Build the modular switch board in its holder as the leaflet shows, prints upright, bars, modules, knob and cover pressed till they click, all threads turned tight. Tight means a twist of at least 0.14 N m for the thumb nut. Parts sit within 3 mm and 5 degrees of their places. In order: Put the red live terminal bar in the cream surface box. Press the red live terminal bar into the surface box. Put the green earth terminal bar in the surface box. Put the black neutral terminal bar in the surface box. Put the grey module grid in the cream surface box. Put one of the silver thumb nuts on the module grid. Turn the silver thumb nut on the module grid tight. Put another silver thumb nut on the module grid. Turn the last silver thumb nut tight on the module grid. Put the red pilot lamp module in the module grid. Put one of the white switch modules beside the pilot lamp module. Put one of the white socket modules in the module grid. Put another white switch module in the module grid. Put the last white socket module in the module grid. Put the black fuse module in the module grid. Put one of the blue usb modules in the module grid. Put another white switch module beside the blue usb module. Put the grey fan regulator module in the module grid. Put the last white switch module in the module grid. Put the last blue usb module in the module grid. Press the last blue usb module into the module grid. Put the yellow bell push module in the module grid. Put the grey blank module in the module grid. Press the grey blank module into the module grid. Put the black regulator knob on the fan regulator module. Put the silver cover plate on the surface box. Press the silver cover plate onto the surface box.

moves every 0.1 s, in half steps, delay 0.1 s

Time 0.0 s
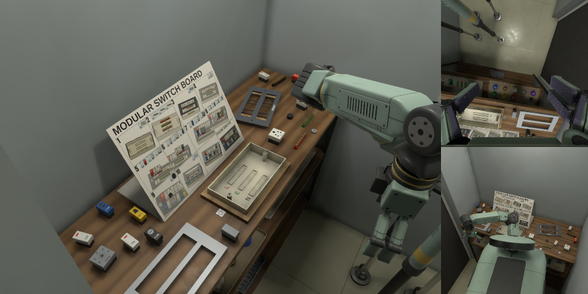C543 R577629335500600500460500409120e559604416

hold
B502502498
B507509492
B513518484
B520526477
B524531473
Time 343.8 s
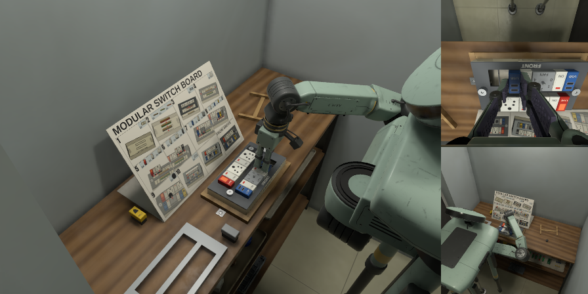C543 R536671417493600504443499418027e629629422

hold
R500498500500500497500
R500494500498500494500
R498490501495500491500
R498488501492500491500
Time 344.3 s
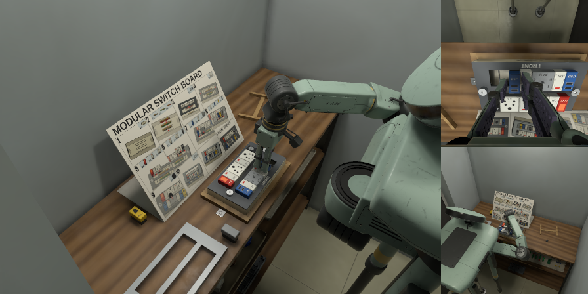C543 R536669417496600503443500418027e626627423

R497492500493500492500
R498496501
R500498500
hold
hold
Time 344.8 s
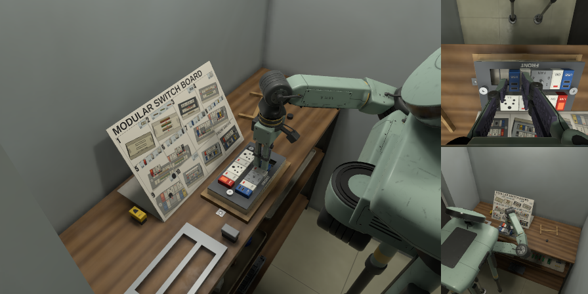C543 R536668417500600500443500418027e624625424

R500500500500500500479
hold
hold
hold
hold
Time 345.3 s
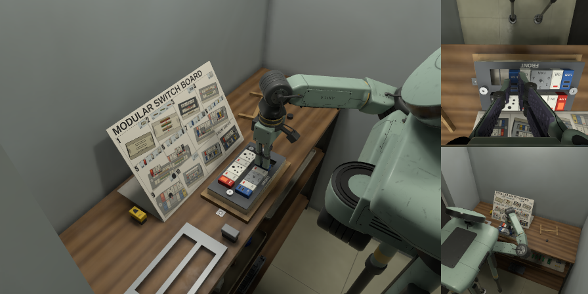C543 R536668417500600500443500418009e624625424

hold
R500502500
R500510500
R500518500
R500524500
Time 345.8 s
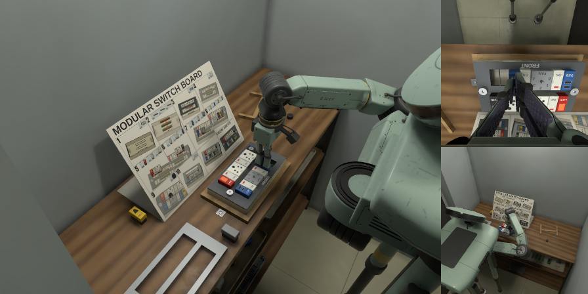C543 R536670417500600500443500418003e624626424

R500522500e502504499
R499520498
R500512497500500500497
hold
R500512500
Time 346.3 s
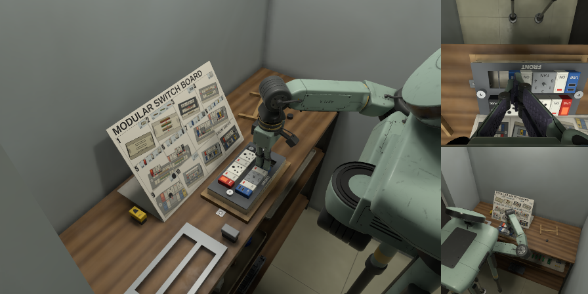C543 R536672417500600500443500418000e625626424

hold
hold
R500504500500500500505
R499494498
R497478497
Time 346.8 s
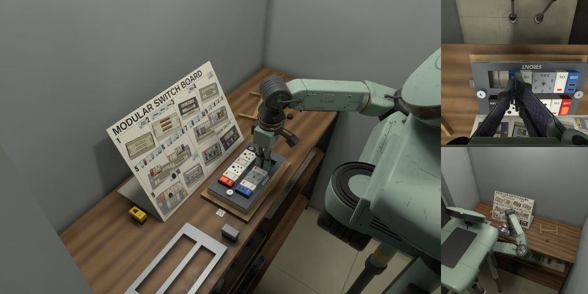C543 R536671417500600500443500418010e625626424

R493466495500502500500
R481464484500510500500
R465474472502518499540
R445484458503528500540e442442513
R430496447504534502540e424438516
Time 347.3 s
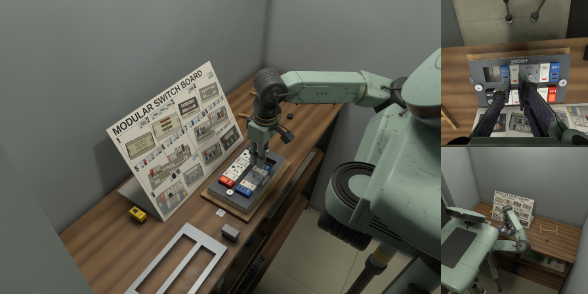C543 R530664412500600501435501424018e619619425

R425500440506536500534e404462530
R424500439503538500500e391486536
R424500439503538500500e386492532
R425500440504538502500e382496525
R424500439504538502500e377502519
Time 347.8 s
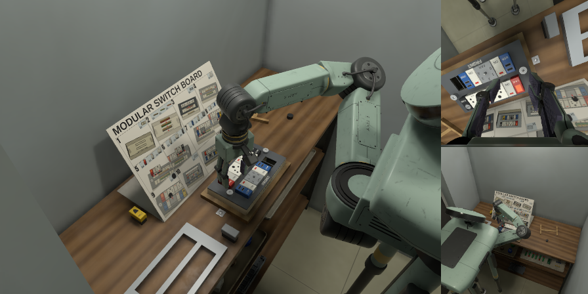C543 R508664395502600506411504454055e586609434

R424502439504538502500e378498505
R425500440504536502500e381498494
R424500439504536502500e382496485
R422500440504538502500e382502480
R425500440504538502500e390504473
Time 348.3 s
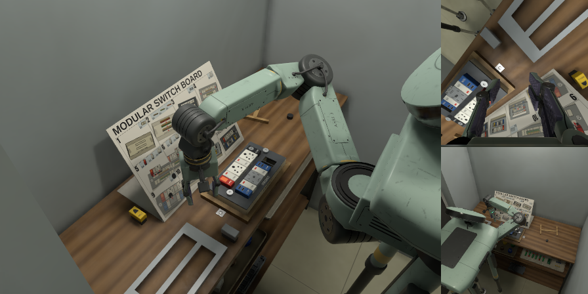C543 R489664380504600509401506484055e559609433

R426500442504536502500e401494461
R428500443504536502500e407498456
R434500451504538502500e416510461
R437500464504538502500e432506464
R432500485505536503500
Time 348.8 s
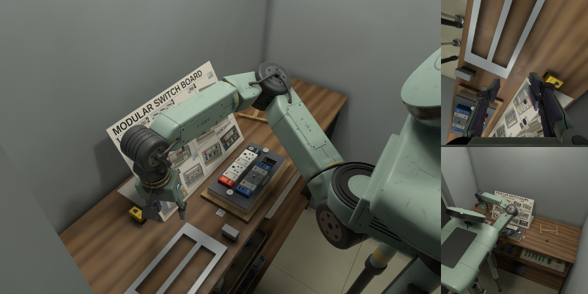C543 R468664365508599511403506523055e528609420

R421500507505536503500
R421502534505536503500
R427504553507536505500
R445512553507530505500
R460522542505522503500
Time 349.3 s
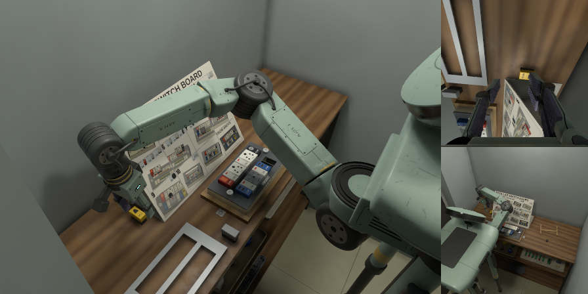C543 R450664372510599513414502551055e520609414

R477532525503512503500
R488536513
R495524507
R500508503
hold
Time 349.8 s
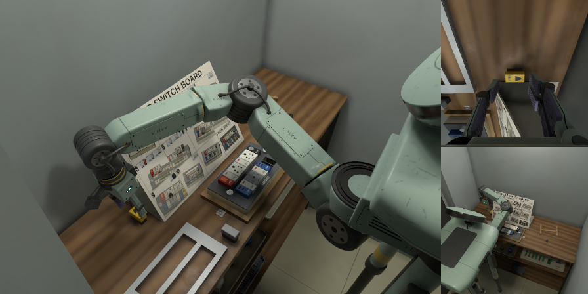C543 R446671376510598514418500558055e517612414

hold
R500514503
R501528504
R502536506
R502532506
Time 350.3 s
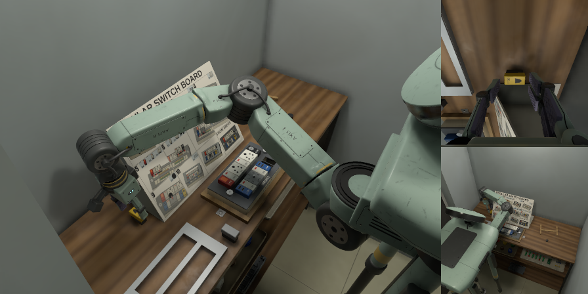C543 R446675377510599514418500557055e517614414

R501520504
hold
hold
R502500499500498500478
hold
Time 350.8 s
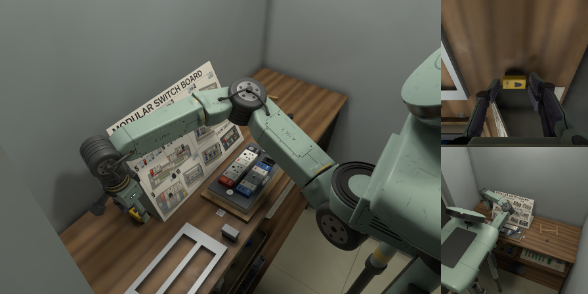C543 R446679378510598514418500557055e517616416

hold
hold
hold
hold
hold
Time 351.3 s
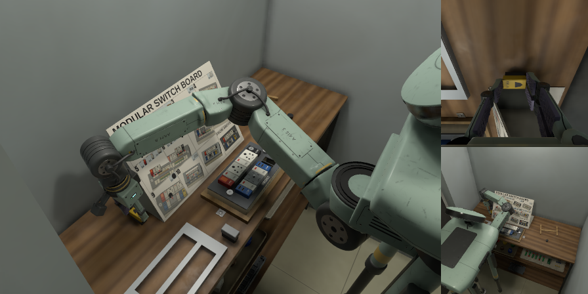C543 R446679377510598514418500557044e518616416

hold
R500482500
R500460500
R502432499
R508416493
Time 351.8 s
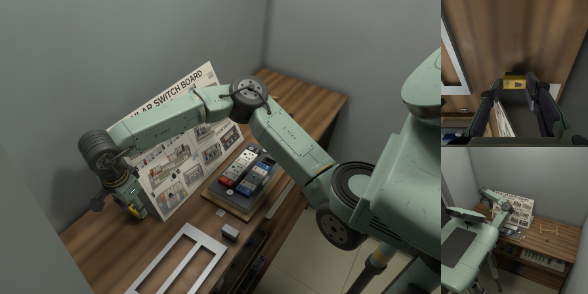C543 R446671377510599514418500557044e518612415

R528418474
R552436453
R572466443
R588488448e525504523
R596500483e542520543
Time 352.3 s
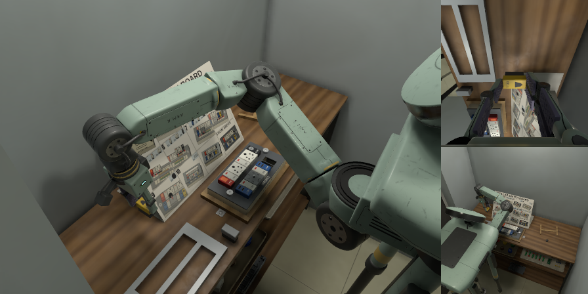C543 R461657366509598515417499556044e525605415

R599502523
R597502551
R587502565
R584502570
R587502570
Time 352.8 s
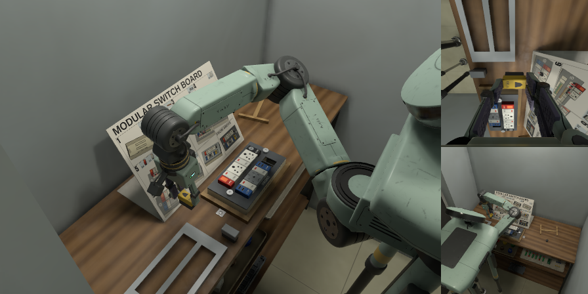C543 R484657377509599514418499557044e543607427

R587500570e614506531
R585500572e616510524
R587502570e615524520
R587502570e614528510
R588502572e626516497
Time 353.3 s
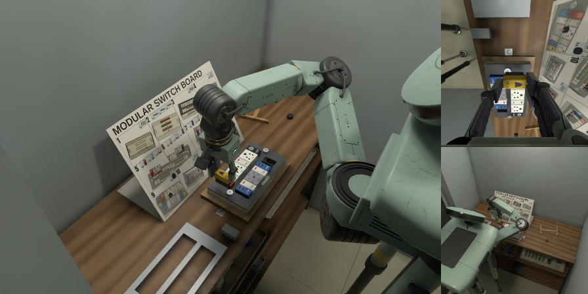C543 R509657397509599514418499557044e579613436

R588500572e634498477
R584500570e632486460
R583502569e624496454
R580506566e607514458
R569510556e590504454
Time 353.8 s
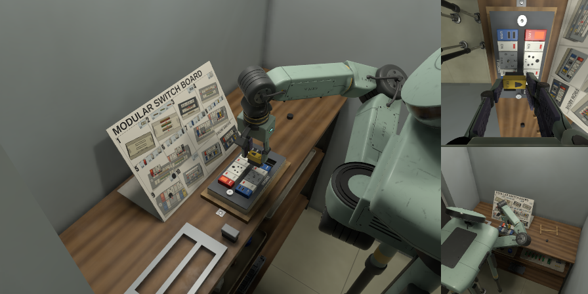C543 R530657414509599514418500557044e608612429

R544522536e558498466
R521530516
R505524506
hold
hold
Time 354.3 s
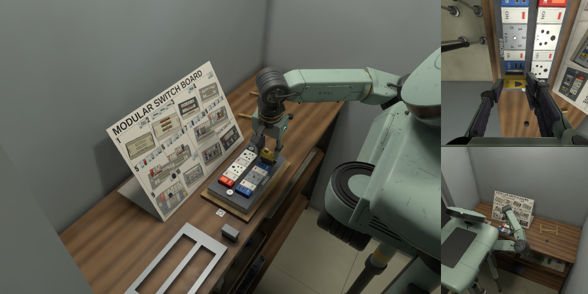C543 R538663421510598514418500557044e621615422

hold
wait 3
R501510502
R501520502
R500524500
R500524500
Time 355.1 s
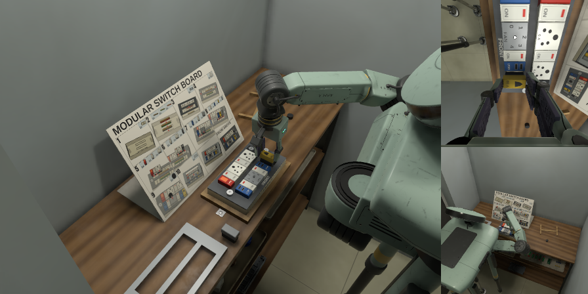C543 R539665421510598514418500557044e622616423

R500520500
R500516500
R501518502
R500516503
R498512501
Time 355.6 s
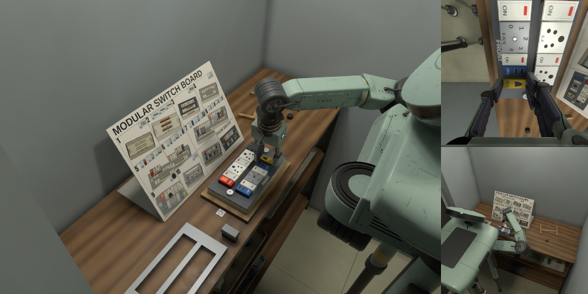C543 R538671421509599514418500557044e622619423

hold
hold
R501510502
R501518502
R500524500
R500528500
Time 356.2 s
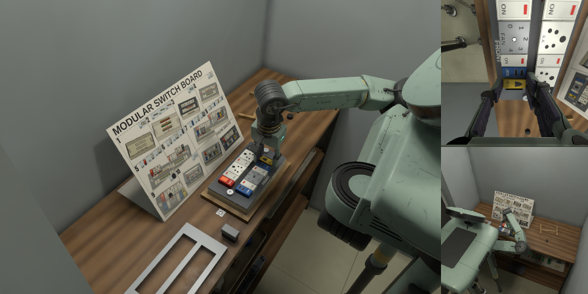C543 R538671421509599515418499557044e622619424

R500524500
hold
hold
R500510500497500500510
R502502499497500500504
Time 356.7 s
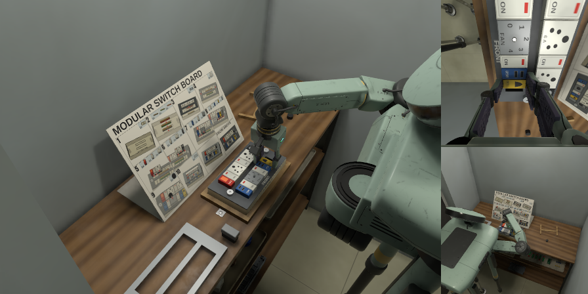C543 R538673421510598514418500557045e622620424

R502498499500500500500
R502490499
R500480500
R496470493
R484470466498500501500
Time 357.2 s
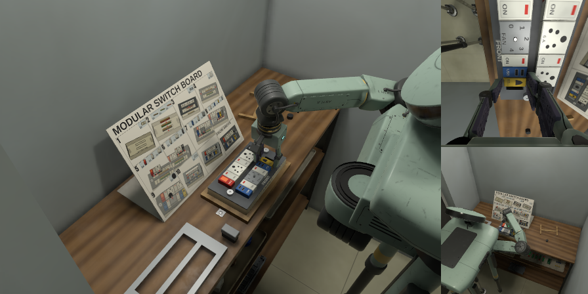C543 R538669420509599514418500557048e622618423

R469476440498500501507
R458488420496500501500
R453496411
R452500404496500501500
R451500403495500504500e408484529
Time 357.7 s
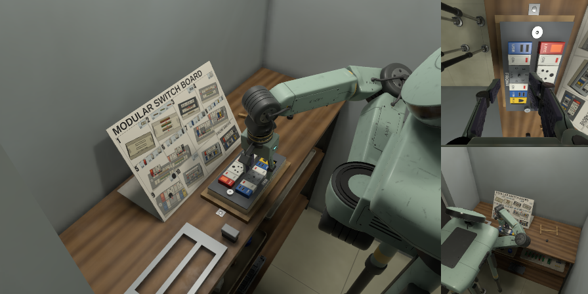C543 R529666402509599513418500557055e610610427

R452500407495500504500e400496531
R453502409494500502500e387504528
R452502407494500502500e376512525
R453502409494500502500e371514516
R457506413495500504500e373522509
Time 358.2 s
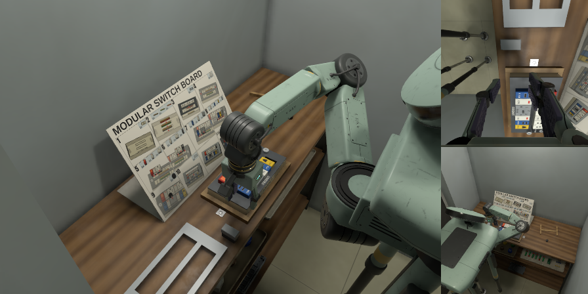C543 R515666374506599509418500557055e574608434

R463514426e394516499
R477524454496500501500
R489528481
R498520494
R499508498
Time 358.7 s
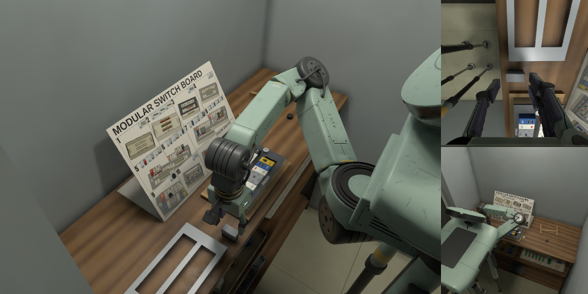C543 R509671363506600507418501557055e558610433

hold
hold
R501514504
R501530507
R500536506
R500532503
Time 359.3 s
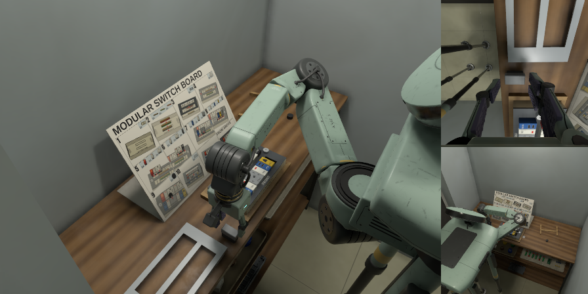C543 R509674364505600507418500557055e558612434

R501518502
hold
hold
R500500500501500502478
hold
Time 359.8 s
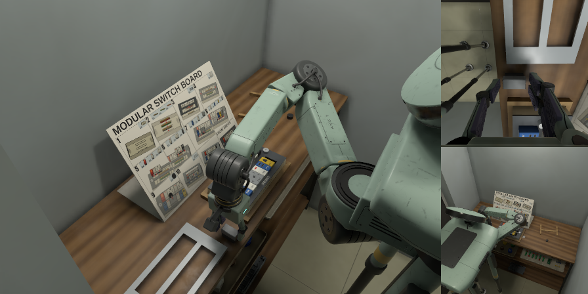C543 R509679364505600507418500557055e558614435

hold
hold
hold
hold
hold
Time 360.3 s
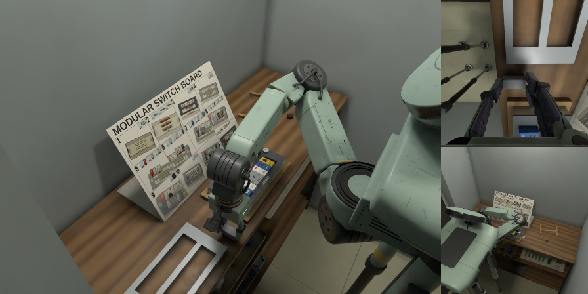C543 R509679364505600507418500557044e558614435

hold
R500482500
R500460500
R501434502
R505416509
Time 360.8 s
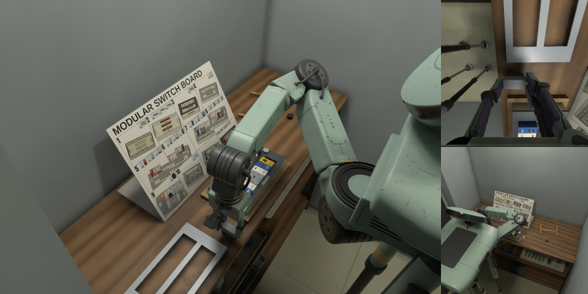C543 R509673365504600507418499557044e559611434

R517420535
R533438564
R546468584
R550490595e619526506
R551500599e637508488
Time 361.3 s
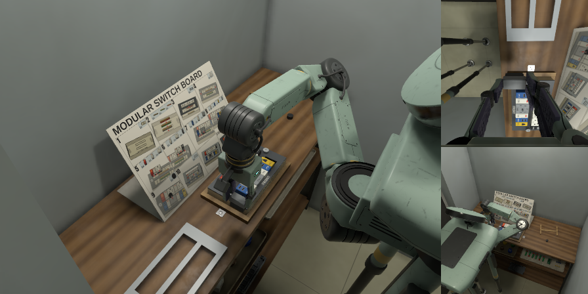C543 R517657379504600506418500557044e582615436

R552500600e643490467
R552502598e629496460
R552502598e614498455
R552500600e598508458
R551500596e580502455
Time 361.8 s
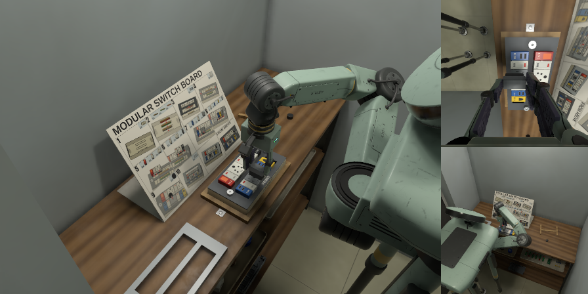C543 R530657403504600507418500557044e611615428

R548506593e567504458
R542512580e554492459
R526524552e533492471
R514532525
R504522507
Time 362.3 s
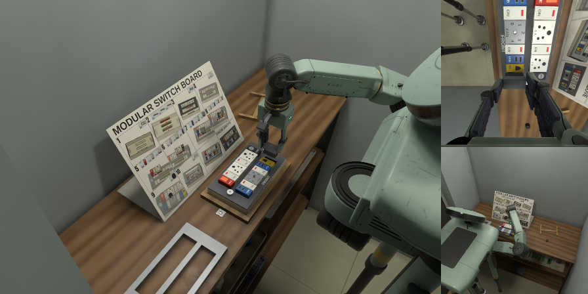C543 R541660425505600507418500557044e627615418

hold
hold
hold
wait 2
R500510500
R500522500
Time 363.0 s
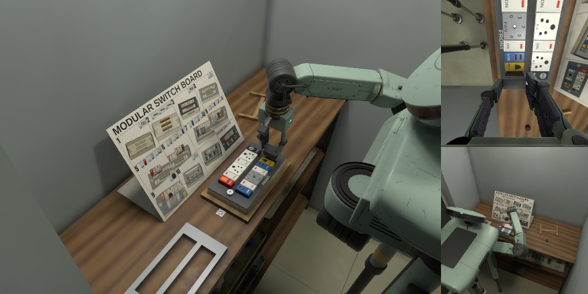C543 R542662426505600507418500557044e628617418

R500526500
R500524500
R500520500
R500516500
R500516500
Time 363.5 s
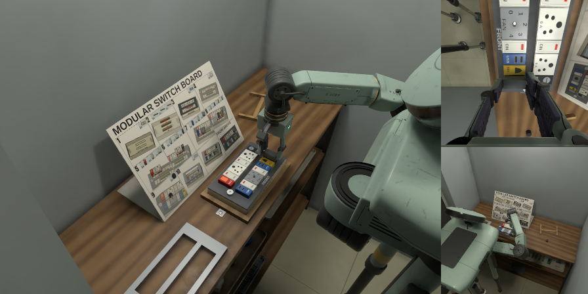C543 R542668426505600507418500557044e628619419

R500516500
hold
hold
R500502500
hold
R500502500500500500510
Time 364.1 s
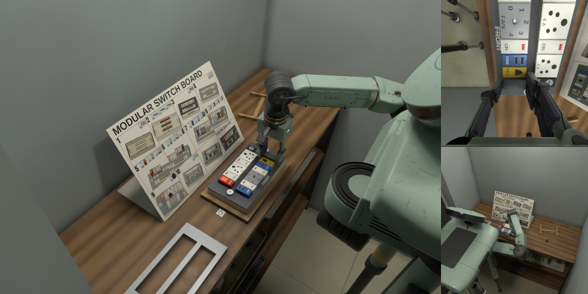C543 R542671426505600508418500557044e629620419

R500500500500500500504
hold
hold
R500498500498500501500
R500494500495500504500
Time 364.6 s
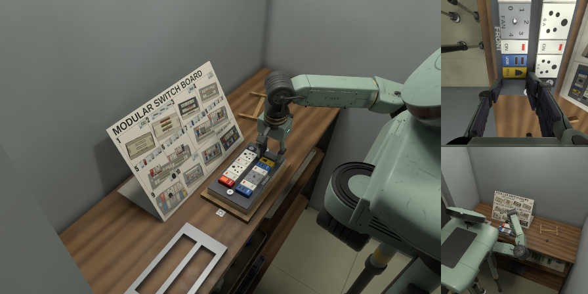C543 R542671426505600507418500557048e629621419

R500492503491500505500
R501490504491500505500
R501490504491500505500
R500494500
R500498500
